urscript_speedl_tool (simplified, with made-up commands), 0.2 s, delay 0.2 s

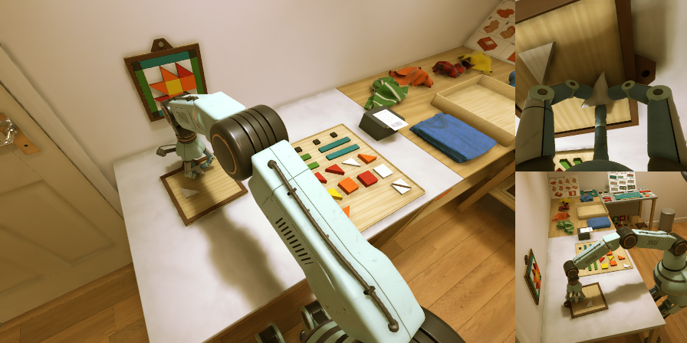R -215 636 543, 1 100 0, 18 0 98, 24, tips 0 -21 133, 17 9 132, -17 9 132. Base. Camera 664, 0 77 64, 100 0 0

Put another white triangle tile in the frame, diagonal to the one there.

speedl(in_tool([-0.001, 0.018, 0.054, 0.12, -0.07, 0.00]), a=5)
rq_move(238)
set_thumb([0.000, 0.000, 0.000])
set_index([0.000, 0.000, 0.000])
set_middle([0.000, 0.000, 0.000])
set_base([0.000, 0.000, 0.00])
